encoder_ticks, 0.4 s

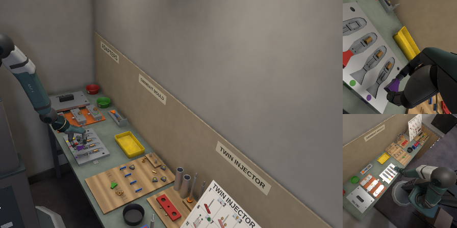R joints 109 24 141 -25 -23, -76 -398 89, -25 -1 -97, -1 -100 1, 15, tips 15 26 124, 15 68 125, 6 45 62. Torso joints 628. Base. Camera -1146 -74 1069, 63 -53 -57, -58 -81 12
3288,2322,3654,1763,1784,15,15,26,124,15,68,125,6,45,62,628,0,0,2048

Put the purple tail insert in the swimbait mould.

3286,2411,3639,1686,1793,0,15,35,122,16,59,123,6,45,62,628,0,0,2048
